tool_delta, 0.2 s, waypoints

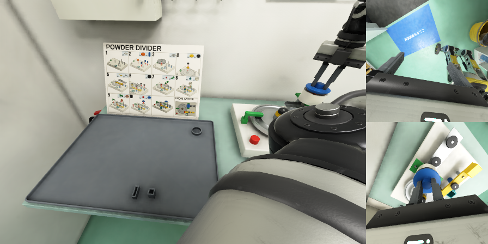R 467 229 448, 0 100 0, 71 0 -70, 22. L -428 222 -287, 0 100 0, 68 0 73, 110. Base. Head -47 42. Camera 419, 0 67 74, 100 0 0

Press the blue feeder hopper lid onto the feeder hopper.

R500500504500500500478
